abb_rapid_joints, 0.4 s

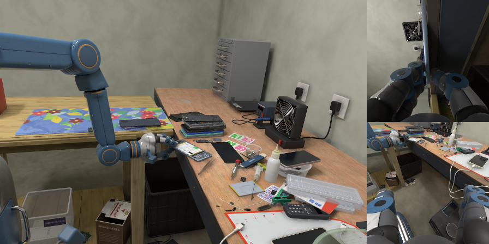R joints 79 72 45 140 -28 -16 -2, 367 -99 67, 57 70 -42, 78 -62 3, 115, tips 0 -72 116, 15 70 117, -15 70 117. L joints 44 74 -2 91 -33 -82 -9, 553 441 4, 98 21 -2, -2 -1 -100, 1, tips 0 12 115, 15 -11 120, -15 -12 121. Torso joints 124. Camera 392 -388 417, 23 91 -35, 97 -21 7
T_ROB_R: MoveAbsJ [79.1,72.4,44.5,139.9,-27.9,-16.4,-2.2], vmax, fine, tool0;
T_ROB_R: g_MoveTo 114.6;
T_ROB_R: Set_thumb [0.0,-71.6,115.8];
T_ROB_R: Set_index [15.3,70.4,117.4];
T_ROB_R: Set_middle [-15.3,70.4,117.4];
T_ROB_L: MoveAbsJ [43.9,74.4,-2.3,90.5,-32.7,-81.6,-9.5], vmax, fine, tool0;
T_ROB_L: g_MoveTo 1.5;
T_ROB_L: Set_thumb [0.0,12.5,115.5];
T_ROB_L: Set_index [15.2,-11.4,120.3];
T_ROB_L: Set_middle [-15.2,-11.8,120.5];
Set_torso [123.5];

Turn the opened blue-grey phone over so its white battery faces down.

T_ROB_L: MoveAbsJ [44.0,74.4,-2.4,90.8,-32.8,-81.8,-9.5], vmax, fine, tool0;
T_ROB_L: g_MoveTo 6.5;
T_ROB_L: Set_thumb [0.0,14.6,115.8];
T_ROB_L: Set_index [15.2,-16.1,119.1];
T_ROB_L: Set_middle [-15.2,-15.9,118.8];
